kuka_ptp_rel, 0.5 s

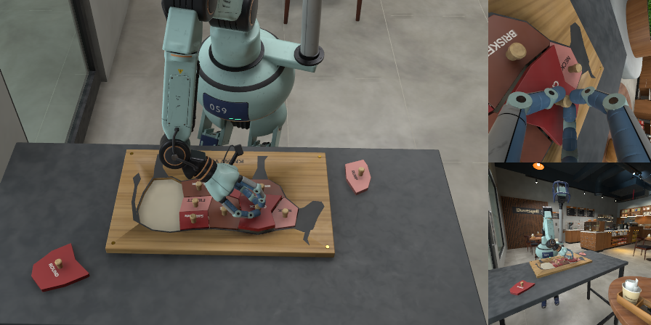R joints -3 40 107 -110 -58 86, 436 228 52, -8 80 -60, 79 41 45, 11, tips 0 -15 146, 7 4 143, -14 8 146. Torso joints 265. Base. Camera 1297 482 1194, -64 -22 -74, -32 95 0

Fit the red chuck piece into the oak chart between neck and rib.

PTP_REL {A1 0.21, A2 0.74, A3 0.11, A4 0.82, A5 -0.01, A6 -1.01}
GRIP(0.0)
